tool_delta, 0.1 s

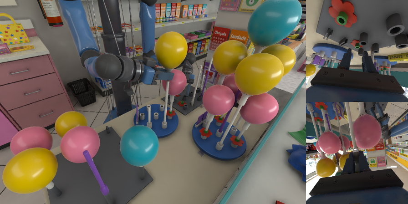R 60 241 475, 84 33 44, -47 0 88, 17. L 196 488 709, -16 76 -62, 97 0 -25, 34. Base. Camera 1314, 1 62 79, 100 -1 0

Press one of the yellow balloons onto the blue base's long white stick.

R500500500500500500483 L500500500 B500500500
